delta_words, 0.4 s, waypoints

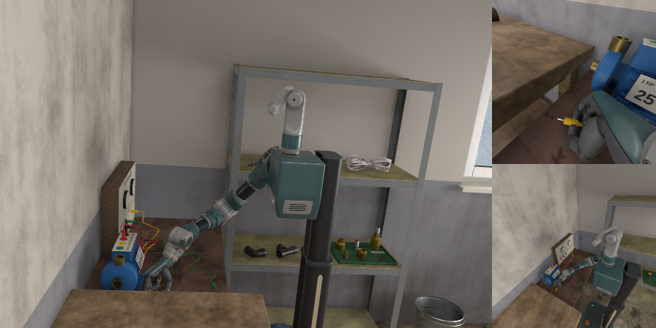R -237 848 1365, 21 89 -42, -92 3 -39, 1, tips 18 34 106, 19 56 107, 7 44 64, -10 41 57, -22 41 52. Base. Camera 851, 2 24 97, 100 -8 0

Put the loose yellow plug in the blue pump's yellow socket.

R right 9 up 17 away 2 close 1t500506497i500495498m500501500r499501499l500500500 B500500500
